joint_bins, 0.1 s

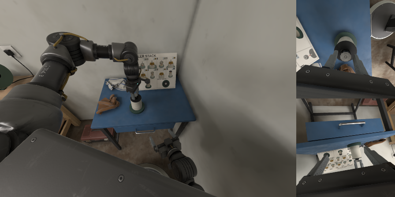R joints -24 -1 -32 130 -5 -49 -13, 346 19 870, 67 57 -47, -65 76 0, 110. L joints 96 33 -103 100 -80 4 -116, 527 246 952, 0 1 -100, -100 6 0, 48. Torso joints 763. Base. Head 18 50. Camera 123 24 1455, 61 20 -77, 31 -95 0

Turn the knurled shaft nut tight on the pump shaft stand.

128 128 128 128 128 128 128 255 126 128 132 126 124 127 171 110 128 128 128 128 128 128
